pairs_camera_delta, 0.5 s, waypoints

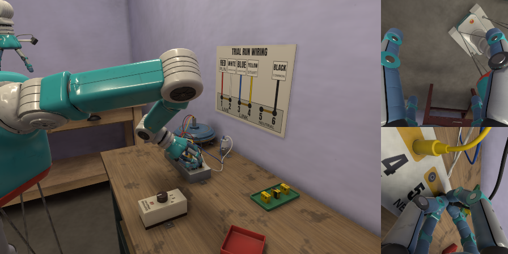R 24 126 809, 76 58 29, 52 -29 -80, 1, tips 0 -2 120, 12 0 121, 0 13 121, -6 0 123. L -693 -226 894, 1 95 33, 99 3 -14, 126, tips 0 73 123, 73 0 123, 0 -73 123, -73 0 123. Base. Camera 443, -1 -94 -33

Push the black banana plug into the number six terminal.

R: position x=+2 y=+10 z=+3 rotation rx=+0.0 ry=-0.2 rz=+0.8 grip=-1 thumb thumb_x=+0 thumb_y=+21 thumb_z=-18 index index_x=-32 index_y=+1 index_z=-27 middle middle_x=+0 middle_y=-33 middle_z=-27 ring ring_x=+35 ring_y=+0 ring_z=-34 | L: position x=+2 y=+0 z=+1 rotation rx=+0.0 ry=+0.0 rz=+0.1 | base forward=+0 left=+0 turn_left=+0.0
